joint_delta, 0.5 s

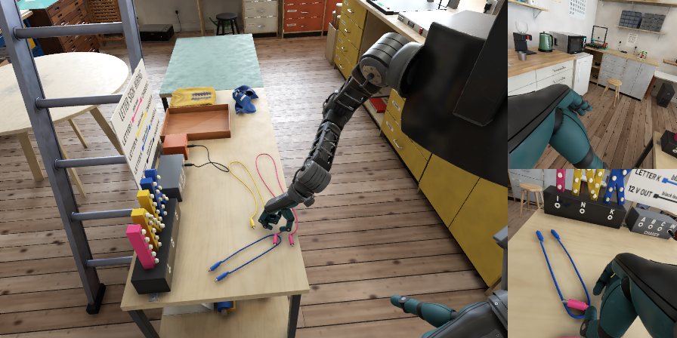R joints -26 36 -17 128 -11 -73 96, 363 -279 25, 19 23 -95, 63 -78 -7, 10, tips 17 29 107, 17 65 108, 7 44 74, -10 41 66. L joints 22 27 -11 130 39 -83 62, 521 133 364, 18 -66 -73, -98 -21 -6, 96, tips 15 12 123, 21 -106 124, 4 -106 125, -13 -107 122. Torso joints 403. Base. Camera 744 170 812, -42 -62 -66, -81 59 -3

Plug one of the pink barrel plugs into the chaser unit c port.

R532501484448546547463499t500500500i499500500m500500500r500500499 B500500500
